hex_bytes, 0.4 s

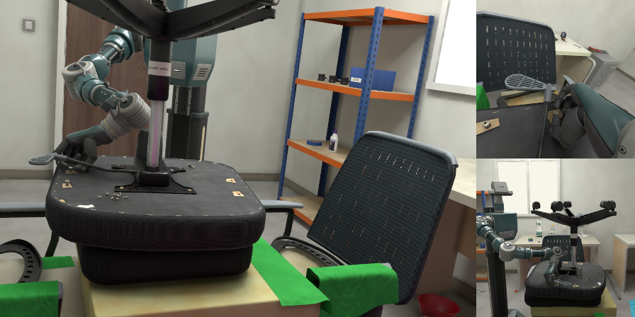R -385 327 1171, -19 91 -38, -96 -8 28, 4, tips 15 33 105, 22 60 108, 6 45 74, -9 41 65, -21 40 59. Camera 1144, 2 21 98, 99 -11 0

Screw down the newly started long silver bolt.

800802800800800801FFF7FF8528017F47A77F5800800800800800800800800800
